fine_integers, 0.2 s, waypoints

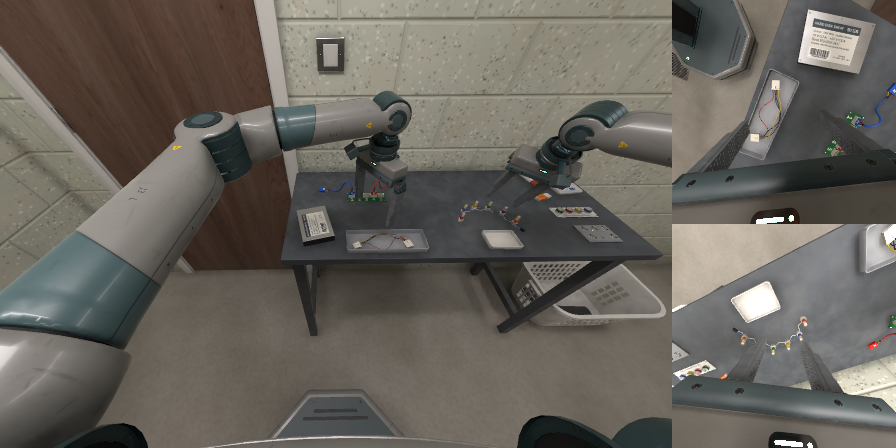R 636 -502 145, 34 -6 -94, 51 85 13, 63. L 614 -120 130, -1 0 -100, 85 53 0, 128. Camera 136 -5 568, 69 -1 -73, -1 -100 0
63585,-50211,14489,7681,26871,546,6282,61386,-11952,13041,-15147,-27449,-17,12800

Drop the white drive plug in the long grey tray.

63594,-50173,14513,7677,26871,549,6282,61796,-12363,13732,-15152,-27464,-43,12800
